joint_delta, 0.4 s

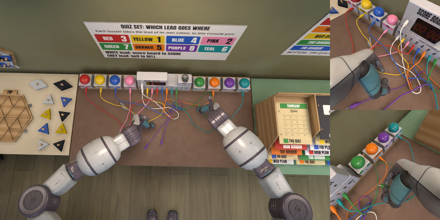R joints 96 40 -88 78 66 -64 124, 896 -209 98, 20 59 -78, 34 -79 -51, 0, tips 24 43 134, 27 67 136, 9 56 79. L joints 93 39 -89 92 57 -62 128, 811 78 70, 9 -64 -76, -54 -67 50, 10, tips 24 -36 133, 26 -80 135, 9 -55 93. Torso joints 492. Base. Camera 627 -4 1236, 22 0 -98, 2 -100 1

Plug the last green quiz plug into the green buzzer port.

R471491534443577526545501t501510495i502490494m500500500 L500500500499502501498501t500501500i500500501m500500500 B500500500
